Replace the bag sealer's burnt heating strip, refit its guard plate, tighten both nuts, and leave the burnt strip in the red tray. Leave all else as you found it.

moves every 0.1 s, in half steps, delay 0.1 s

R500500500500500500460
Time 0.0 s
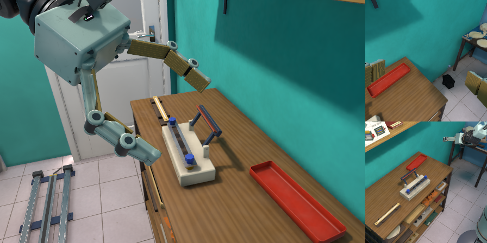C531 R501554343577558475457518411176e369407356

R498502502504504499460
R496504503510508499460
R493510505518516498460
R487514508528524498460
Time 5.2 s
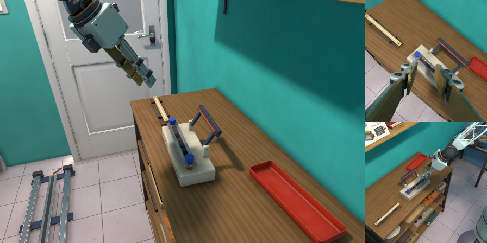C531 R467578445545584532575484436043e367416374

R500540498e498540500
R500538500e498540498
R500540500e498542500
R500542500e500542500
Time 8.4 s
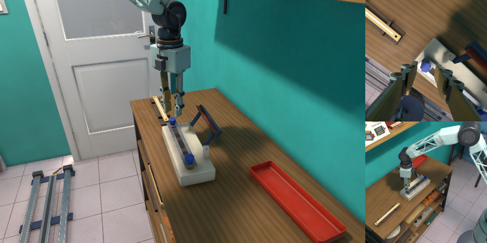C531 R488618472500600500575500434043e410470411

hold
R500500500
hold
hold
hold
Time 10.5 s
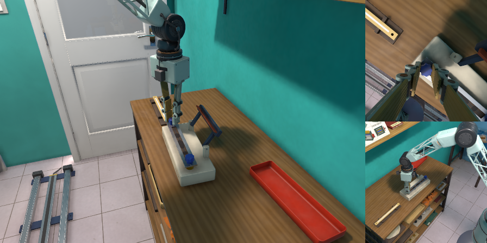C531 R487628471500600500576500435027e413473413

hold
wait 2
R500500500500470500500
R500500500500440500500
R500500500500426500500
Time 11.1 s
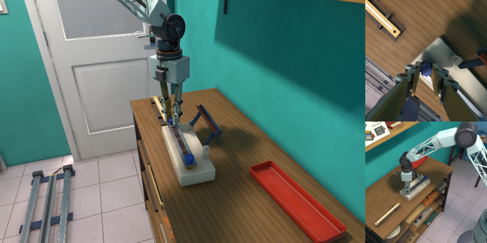C531 R487628471500600500585500447027e413473413

R500500500500422500500
R500500500500420500500
R500500500500420500500
R500500500500420500500
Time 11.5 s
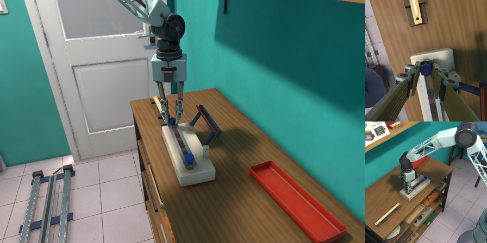C531 R487628471500600500600500503027e413473413

R500500500500420500500
R500500500500420500500
R500500500500420500500
R500500500500420500500
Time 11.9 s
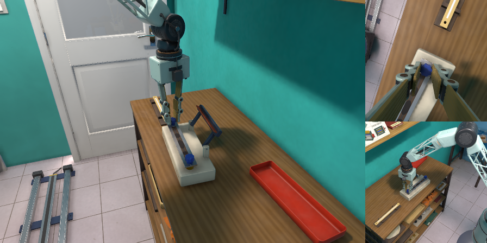C531 R487628471500600500580500560027e413472413

R500500500500420500500
R500500500500420500500
R500500500500420500500
R500500500500420500500
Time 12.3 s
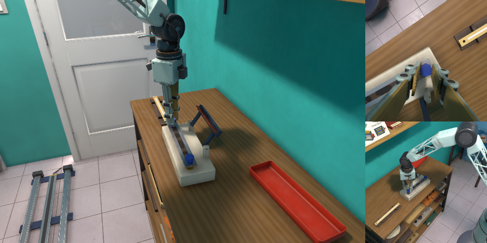C531 R487628471500600500531500595027e413472413

R500500500500420500500
R500500500500420500500
R500500500500420500500
R500500500500420500500
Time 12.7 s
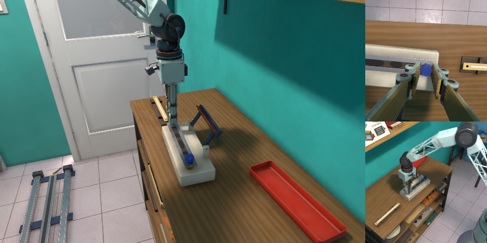C531 R487628471500600500470500596027e413472413

R500500500500420500500
R500500500500420500500
R500500500500420500500
R500500500500420500500
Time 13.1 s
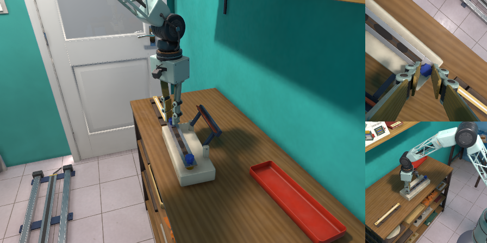C531 R487628471500600500421500561027e413472413

R500500500500420500500
R500500500500420500500
R500500500500420500500
R500500500500420500500
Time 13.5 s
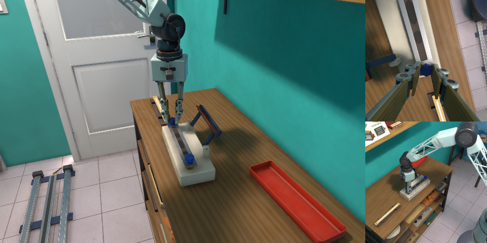C531 R487628471500600500400500505027e413472413

R500500500500420500500
R500500500500422500500
R500500500500420500500
R500500500500420500500
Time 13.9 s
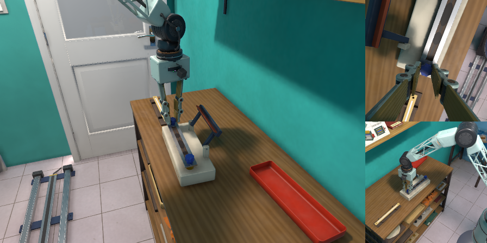C531 R487628471500600500415500447027e413473413

R500500500500420500500
R500500500500420500500
R500500500500420500500
R500500500500420500500
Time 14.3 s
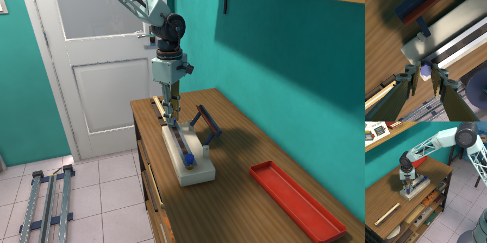C531 R487628471500600500461500408027e413473413

R500500500500420500500
R500500500500420500500
R500500500500424500500
R500500500500432500500
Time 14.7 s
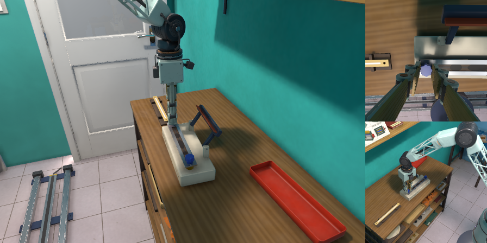C531 R487628471500600500521500402027e413473413

R500500500500456500500
hold
hold
hold
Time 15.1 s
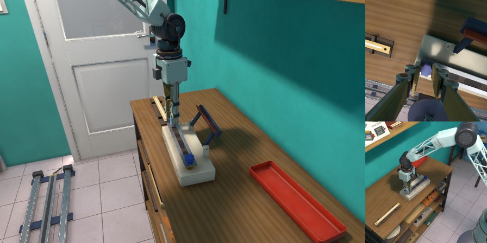C531 R487628471500600500545500411027e413473413

R500500500500500500510
hold
hold
hold
R500500500500514500500
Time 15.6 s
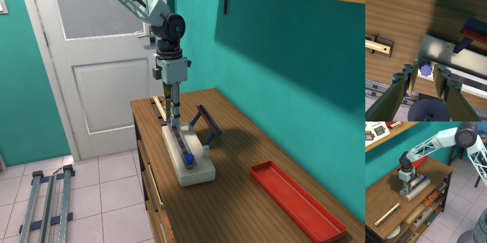C531 R487628471500600500545500411037e413473413

R500500500500542500500
R500500500500564500500
R500500500500576500500
R500500500500580500500
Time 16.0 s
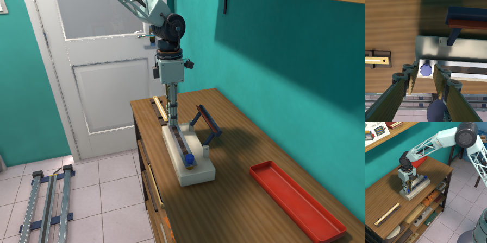C531 R487628471500600500512500401037e413473413

R500500500500580500500
R500500500500580500500
R500500500500580500500
R500500500500580500500
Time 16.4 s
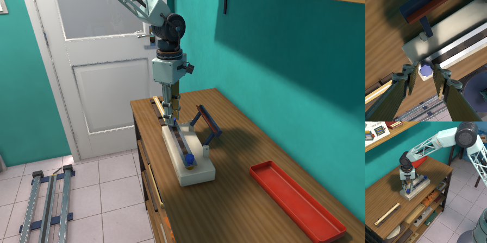C531 R487628471500600500453500412037e413473413

R500500500500580500500
R500500500500580500500
R500500500500580500500
R500500500500580500500
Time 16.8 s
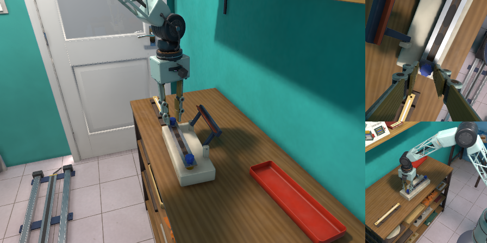C531 R487628471500600500411500455037e413472413

R500500500500578500500
R500500500500580500500
R500500500500580500500
R500500500500580500500
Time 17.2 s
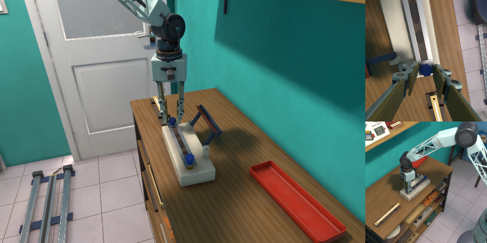C531 R487628471500600500401500515037e413472413

R500500500500580500500
R500500500500580500500
R500500500500580500500
R500500500500580500500
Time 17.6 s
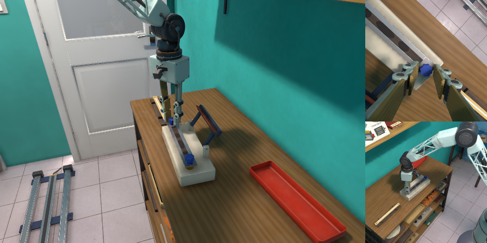C531 R487628471500600500427500569037e413472413

R500500500500580500500
R500500500500580500500
R500500500500580500500
R500500500500580500500
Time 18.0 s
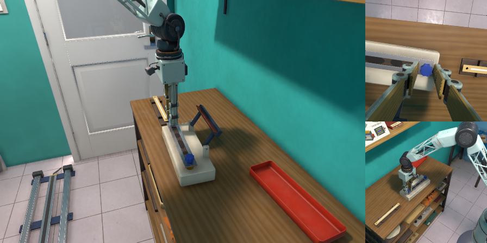C531 R487628471500600500480500598037e413472413

R500500500500580500500
R500500500500578500500
R500500500500580500500
R500500500502580500500
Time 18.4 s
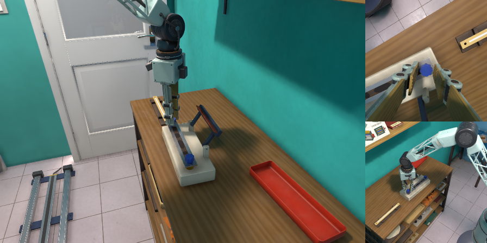C531 R487628471500600500539500592037e413472413

R500500500502580500500
R500500500500580500500
R500500502500580500500
R500500500500580500500
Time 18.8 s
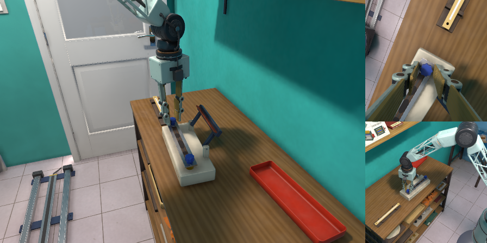C531 R487628471500600500585500553037e413472413

R500500500500580500500
R500500500500580500500
R500500500500580500500
R500500500500580500500
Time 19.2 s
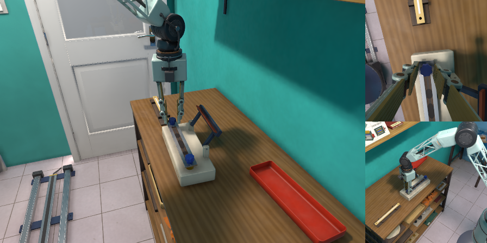C531 R487628471500600500600500494037e413472413

R500500500500578500500
R500500500500574500500
R500500500502560500500
R500500500502532500500
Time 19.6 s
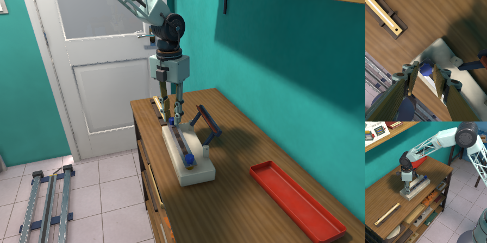C531 R487628471500600500581500441037e413472413

hold
hold
R500502500498500500463
hold
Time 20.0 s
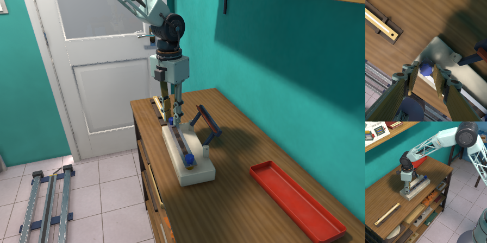C531 R487627471500600500575500434037e413472413

hold
hold
hold
hold
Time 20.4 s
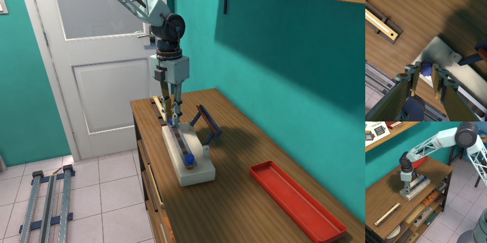C531 R487628471500600500575500434027e413473413

hold
hold
R500498500500488500500
R500498500500460500500
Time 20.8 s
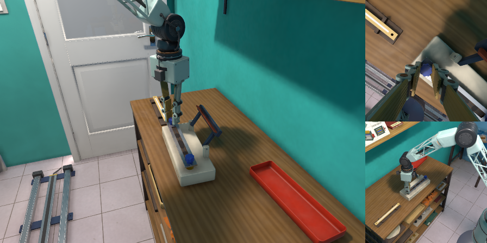C531 R487628471500600500576500435027e413473413

R500498500500436500500
R500498500500426500500
R500498500500422500500
R500498500500420500500
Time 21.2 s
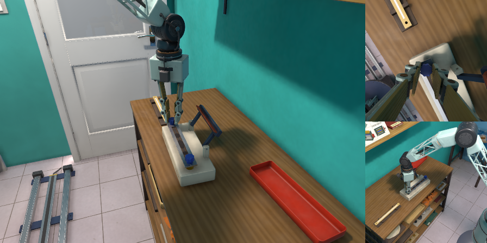C531 R487628471500600500597500478027e413472413

R500498500500420500500
R500498500500420500500
R500498500500420500500
R500498500500420500500
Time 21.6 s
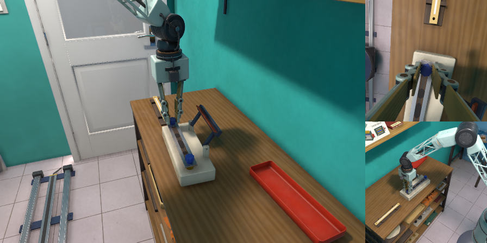C531 R487628471500600500593500538027e413472413

R500498500500420500500
R500498500500420500500
R500498500500420500500
R500498500500420500500
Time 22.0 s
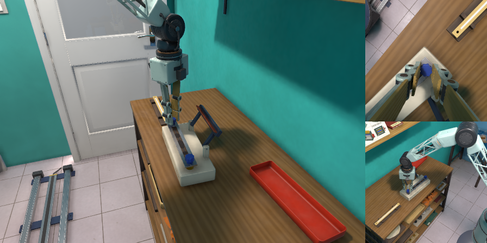C531 R487628471500600500554500584027e413472413

R500498500500420500500
R500498500500420500500
R500498500500420500500
R500498500500420500500
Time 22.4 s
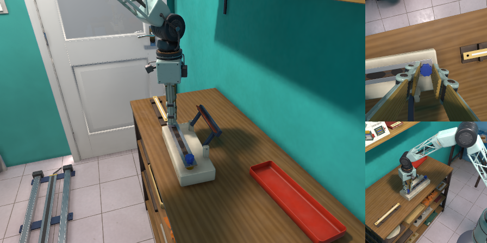C531 R487628471500600500496500600027e413472413

R500498500500420500500
R500498500500420500500
R500498500500420500500
R500498500500420500500
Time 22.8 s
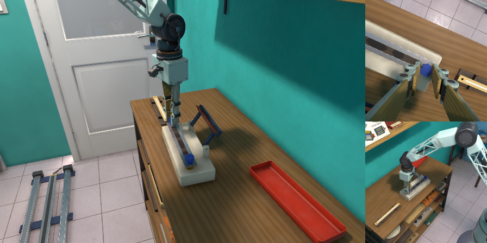C531 R487628471500600500440500580027e413472413

R500498500500420500500
R500498500500420500500
R500498500500420500500
R500498500500420500500
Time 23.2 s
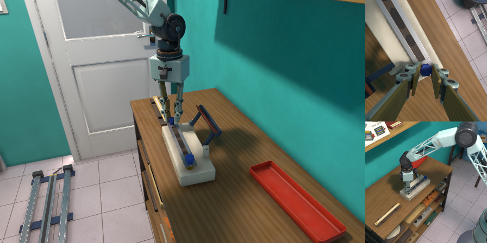C531 R487628471500600500405500531027e413472413

R500498500500420498500
R500498500500420498500
R500498500500420500500
R500498500500420498500
